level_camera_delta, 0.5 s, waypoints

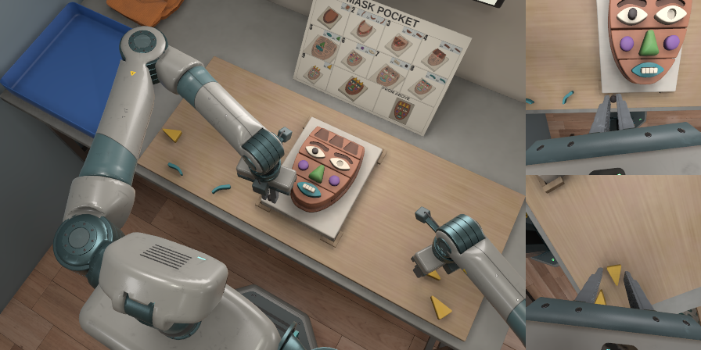R 311 1211 265, 0 100 0, 89 0 45, 50. L -71 1155 438, 0 100 0, 92 0 -40, 15. Base. Camera 1264, -7 92 39, 100 8 0

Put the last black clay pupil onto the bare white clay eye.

R500500500 L630450563500446500495 B500500500
